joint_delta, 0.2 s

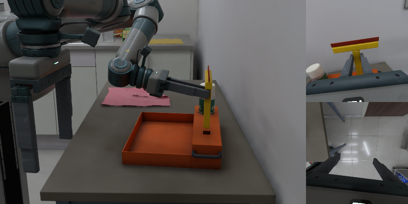R joints 109 8 84 87 72 94 83, 464 -670 231, 0 0 -100, 0 -100 0, 128. L joints 105 -12 -116 96 31 -96 -58, 708 -161 202, 98 6 -21, 6 -100 0, 26. Torso joints 656. Base. Camera 757 -1241 504, -18 94 -30, 98 18 0

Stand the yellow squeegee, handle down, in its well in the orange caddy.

L495498495496493502502474 B500500500
